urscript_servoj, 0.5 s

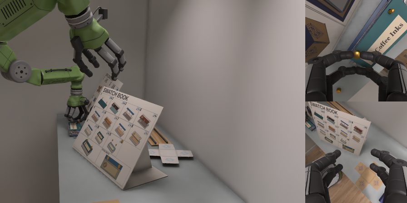R joints 19 -13 96 39 90 -137 82, 553 -200 400, 33 52 -79, 84 -54 0, 63, tips 18 -40 147, 18 40 147, -18 40 147, -18 -40 147. L joints 46 -3 33 59 35 -108 36, 370 492 32, 0 0 -100, -69 -73 0, 10, tips 18 14 130, 18 -12 130, -18 -6 129, -18 6 130. Torso joints 832. Base. Camera 604 -985 496, 10 97 -22, 99 -9 6
servoj([0.3269, -0.2339, 1.6817, 0.6788, 1.5692, -2.3839, 1.4299]) # right
rq_move(127) # right
set_thumb([0.018, -0.040, 0.147]) # right
set_index([0.018, 0.040, 0.147]) # right
set_middle([-0.018, 0.040, 0.147]) # right
set_ring([-0.018, -0.040, 0.147]) # right
servoj([0.7965, -0.0561, 0.5812, 1.0378, 0.6078, -1.8918, 0.6232]) # left
rq_move(235) # left
set_thumb([0.018, 0.014, 0.130]) # left
set_index([0.018, -0.012, 0.130]) # left
set_middle([-0.018, -0.006, 0.129]) # left
set_ring([-0.018, 0.006, 0.130]) # left
set_torso([0.832])
set_base([0.000, 0.000, 0.0000])

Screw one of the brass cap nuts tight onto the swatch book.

servoj([0.3263, -0.2331, 1.6815, 0.6782, 1.5688, -2.3839, 1.4304]) # right
rq_move(125) # right
set_middle([-0.018, 0.039, 0.146]) # right
set_ring([-0.018, -0.039, 0.147]) # right
servoj([0.7748, 0.0340, 0.4939, 1.0328, 0.6033, -1.8903, -0.3543]) # left
rq_move(255) # left
set_thumb([0.018, 0.008, 0.127]) # left
set_index([0.018, -0.003, 0.125]) # left
set_middle([-0.018, 0.002, 0.125]) # left
set_ring([-0.018, -0.003, 0.125]) # left
set_base([0.000, 0.000, 0.0001])
